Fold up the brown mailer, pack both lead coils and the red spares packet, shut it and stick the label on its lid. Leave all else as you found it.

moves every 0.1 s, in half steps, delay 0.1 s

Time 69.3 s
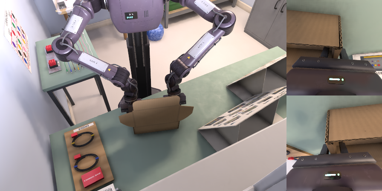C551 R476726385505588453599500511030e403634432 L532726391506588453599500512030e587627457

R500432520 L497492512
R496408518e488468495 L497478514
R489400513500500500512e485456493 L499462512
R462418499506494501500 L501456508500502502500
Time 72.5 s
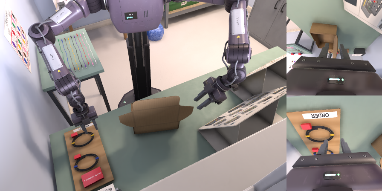C551 R424714370509598481590500543042e380621442 L552683382441581492514501401036e596603463

hold
hold
R498500502
R496500504 L499498506
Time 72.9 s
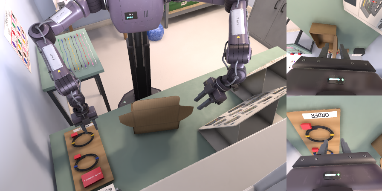C551 R423715369509598481590500543042e380621442 L552684381442581493514501401036e595603463

hold
hold
R500498504
hold
R498502502
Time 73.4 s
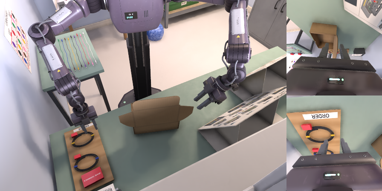C551 R423715370509598481590500543042e379621442 L552683382442581492514501401036e596603463

R494516505500498500500
R491530507500496500500
R493534507500496500500
R496532502
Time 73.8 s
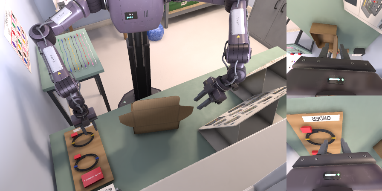C551 R422720370510598482589500545042e380623443 L552683382442581492514501401036e596603463

R498530502
R500524504
hold
hold
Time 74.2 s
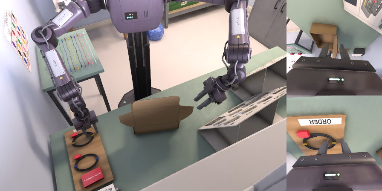C551 R421726370509598482589500546042e381626442 L552683382442581492514501401036e596603463

R500498502
R500498502500498500466
hold
hold
hold
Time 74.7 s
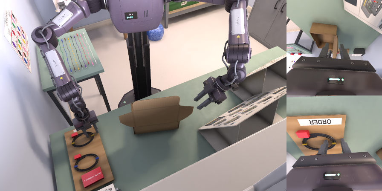C551 R421726370510598482589500546042e381626442 L552683382442581492514501401036e596603463

hold
hold
hold
hold
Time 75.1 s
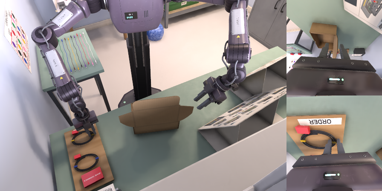C551 R421726370510598482589500546016e381626442 L552683382442581492514501401036e596603463

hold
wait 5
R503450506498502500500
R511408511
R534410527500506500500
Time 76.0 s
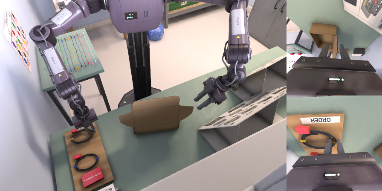C551 R423716371510598481589500545016e378622444 L552684382442581493514501401036e596603463

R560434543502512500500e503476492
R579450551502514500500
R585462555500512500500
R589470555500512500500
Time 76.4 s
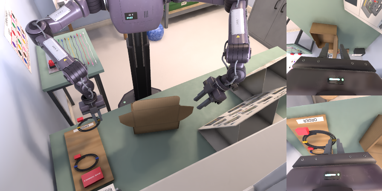C551 R438704381508598480593500537006e379619443 L552683382441581492514501401036e596603463

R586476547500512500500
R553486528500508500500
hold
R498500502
